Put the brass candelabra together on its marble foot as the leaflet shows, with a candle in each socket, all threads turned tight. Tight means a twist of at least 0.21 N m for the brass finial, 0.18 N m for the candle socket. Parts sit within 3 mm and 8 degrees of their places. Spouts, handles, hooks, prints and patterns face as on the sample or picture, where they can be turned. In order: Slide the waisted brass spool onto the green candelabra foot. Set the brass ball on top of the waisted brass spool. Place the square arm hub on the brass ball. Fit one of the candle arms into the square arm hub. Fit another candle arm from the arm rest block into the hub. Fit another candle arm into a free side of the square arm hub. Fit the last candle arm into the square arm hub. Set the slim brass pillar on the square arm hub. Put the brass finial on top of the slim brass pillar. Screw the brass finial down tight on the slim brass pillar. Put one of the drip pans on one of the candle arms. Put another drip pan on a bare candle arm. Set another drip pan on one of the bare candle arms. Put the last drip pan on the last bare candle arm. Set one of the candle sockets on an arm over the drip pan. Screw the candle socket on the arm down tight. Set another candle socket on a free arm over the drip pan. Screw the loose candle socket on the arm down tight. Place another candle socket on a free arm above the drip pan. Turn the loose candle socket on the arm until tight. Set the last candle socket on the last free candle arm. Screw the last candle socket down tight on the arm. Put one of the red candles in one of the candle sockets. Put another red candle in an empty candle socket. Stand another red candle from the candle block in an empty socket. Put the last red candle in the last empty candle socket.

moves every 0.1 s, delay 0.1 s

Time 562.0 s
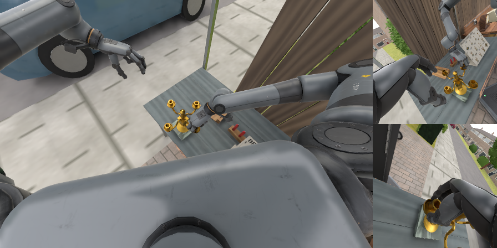C566 R516652314497600504414499449033t517522623i526572624m506572624r487540567e606552302 L445591352524595479404520481067t517495624i527412625m506412625r487459567e387537278 E489566

R498499500500444498500
R498499500501443498500
R498499500502443498500e458507525
R498499500502443498500
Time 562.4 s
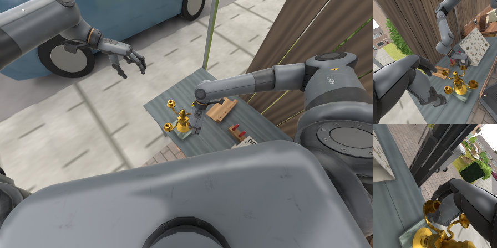C566 R515651314495600503478501402033t517522623i526572624m506572624r487540567e592556312 L445591352524595479404520481067t517495624i527412625m506412625r487459567e387537278 E489566

R498499500502443497500
R498499500502443497500e458498517
R498499500502443498500
R498499500502447498500
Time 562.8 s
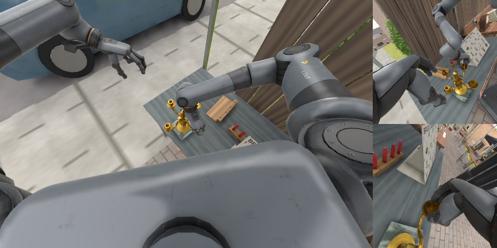C566 R515651314495600501558504418033t517522623i526572624m506572624r487540567e576557321 L445591352524595479404520481067t517495624i527412625m506412625r487459567e387536278 E489566

R498499500503454498500e471490509
R499499500502467498500
R500499500501484499500
hold
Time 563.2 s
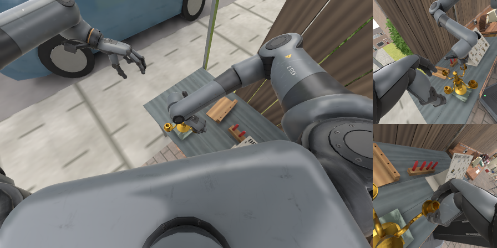C566 R514651314496600501593504464033t517522623i526572624m506572624r487540567e565553325 L445591352524595479404520481067t517495624i527412625m506412625r487459567e387536278 E489566

hold
hold
hold
Rt500505500i500496500m500495500
hold
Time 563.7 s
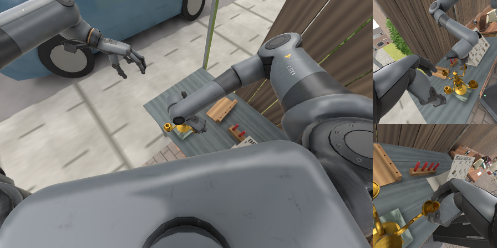C566 R514651314496600501593504465033t517522623i526572624m506572624r487540567e564553325 L445591352524595479404520481067t517495624i527412625m506412625r487459567e387536278 E489566

Ri500496500m500495500
Rt500504500i500496500m500495500
Ri500496500m500495500
Rt500499500i500496500m500501500
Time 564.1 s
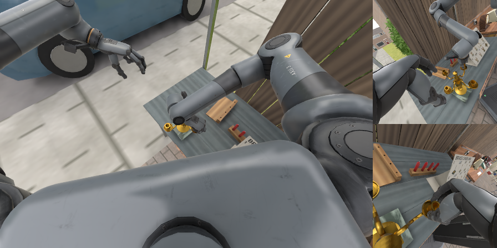C566 R514651314496600501593504465022t517527624i525566625m506565625r487540567e564553325 L445591352524595479404520481067t517495624i527412625m506412625r487459567e387536278 E489566

Rt500501500i500499500m500499500
Rt500505499i500499500m500497499r500500499
Rt501509498i500498499m500495498r500500497
hold
R500500500500509500500i500496499r500500497
R501500500499525501500m500495499r500500497
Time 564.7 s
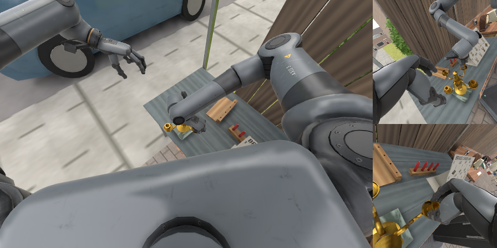C566 R514651314496600501593504465021t517528623i525566624m506565624r487540564e564553325 L445591352524595479404520481067t517495624i527412625m506412625r487459567e387536278 E489566

R501501500498539501500r500500497
R502501501498549502500r500500497e526504493
R502501501498555502500t501509498r500500497
R502501501498556502500t501510498i500496499m500494498
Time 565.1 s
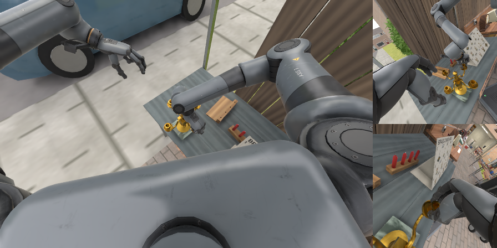C566 R514651314495600501563504423021t517528623i525565624m506565625r487540561e572555323 L445591353524595479404520481067t517495624i527412625m506412625r487459567e387536278 E489566

R501501500498556502500i500495499r500501498e538500484
R501501500498556502500r500501498
R501501500498556502500e541494478
R501501500498557502500r500501499
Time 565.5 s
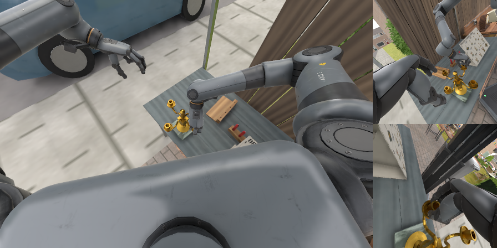C566 R515651314495600502486502401020t517529623i525565625m506565625r487541558e588555316 L445591353524595479404520481067t517495624i527412625m506412625r487459567e387536278 E489566

R501501500498555502500e536490475
R501501501498552502500
R501501501498548501500
R500501500499540501500
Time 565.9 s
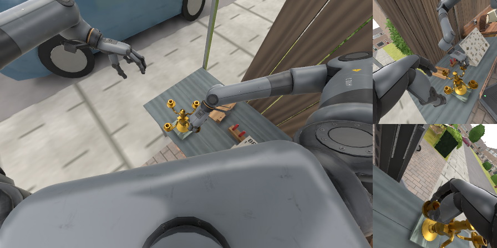C566 R515651314496600502419498442020t517529623i525565625m506565625r487542557e603551306 L445590353524595479404520481067t517495624i527412625m506412625r487459567e387536278 E489566

R499501499499534502500e521510473
R499501498499532502500e523526462
R500501498499533502500
R500501498499535501500
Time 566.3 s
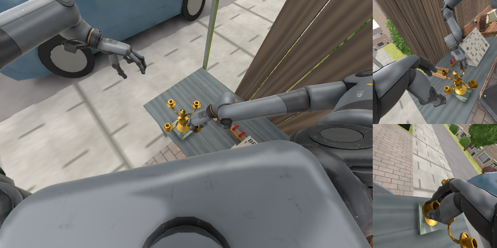C566 R515651314496600501400497493020t517528624i525565625m506565625r487542557e612555294 L445591353524595479404520481067t517495624i527412625m506412625r487459567e387537278 E489566

R499502498499538501500
R499501499499541501500
R499501499499545501500
R499501500499551500500
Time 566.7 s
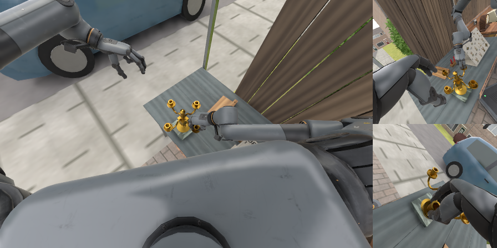C566 R515651313496600500412496546020t516528624i525565625m506565625r487542557e616573272 L445590352524595479404520481067t517495624i527412625m506412625r487459567e387536278 E489566

R500501500499555500500
R500501501499557500500e450553440
R500501501498557500500
R500500500498557500500e433539464
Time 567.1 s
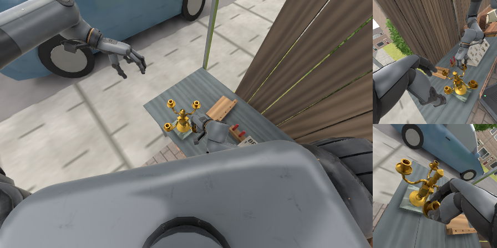C566 R515651314495600501470498595020t517528624i525565625m506565625r487542557e602596245 L445590353524595479404520481067t517495624i527412625m506412625r487459567e387536278 E489566

R500500500498555500500
R499500500498550500500
R499500500499540500500e451514499
R499500500500523500500
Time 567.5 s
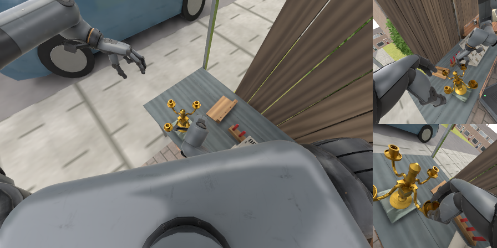C566 R515651314495600501547502588020t517528624i525565625m506565625r487542557e574610233 L445591352524595479404520481067t517495624i527412625m506412625r487459567e388536278 E489566

hold
R501500500
hold
hold
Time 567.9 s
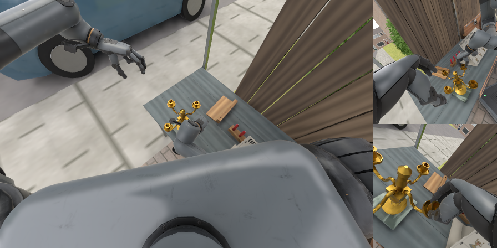C566 R514651314495600502564502577020t517528624i525565625m506565625r487542557e568611234 L445591352524595479404520481067t517495624i527412625m506412625r487459567e387536278 E489566

R500500500499498500500t501507498i500497499m500496498r500501500
R500500500500494500500t500502500i500499500m500499500r500501500
R501500500501483499500t500499500i500501500m500501500r500499500
R501501499501471499500t500499500i500501500m500502500r500499500e540490507
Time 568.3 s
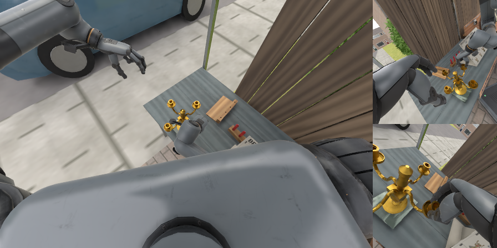C566 R515651314495600501561502579021t517528624i525565625m506565625r486543557e569611234 L445591352524595479404520481067t517495624i527412625m506412625r487459567e388536278 E489566

R501501499501459499500t500498500i500502500m500502500
R501500499502451500500t500498500i500502500m500503500
R501500499502447500500t500495500i501506500m500505500r500500502e565466527
R500500499502446499500i500505500r500499505
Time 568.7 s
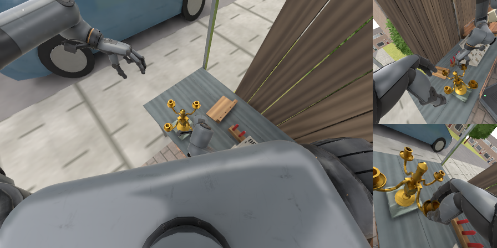C566 R515652314496600501509499600026t517526624i525568625m506567625r487542557e590604239 L445591352524595479404520481067t517495624i527412625m506412625r487459567e387537278 E489566

R500499500502446499500t500497500i500503500r500499505e553453547
R500499500502446500500r500499506
R501499500502447500500r500500505
R501499501502450500500r500500504
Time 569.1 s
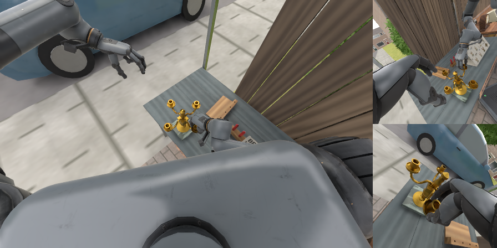C566 R514652313497600502435497576034t517522624i526572625m506572625r487540562e612586258 L445590353524595479404520481067t517495624i527412625m506412625r487459567e387536278 E489566

R502499502501455500500e506450560
R501499502501460500500
R500499502501463500500
R501499502501465499500e482460551
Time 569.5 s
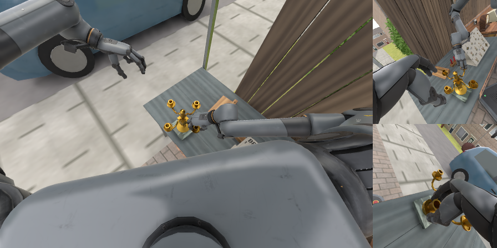C566 R515652313496600502402496518034t517521624i526572625m506572625r487540566e616565282 L445590352524595479404520481067t517495624i527412625m506412625r487459567e387536278 E489566

R502499502501465499500
R500500501501463499500e476481536
R499499501501459499500
R498498499501455499500
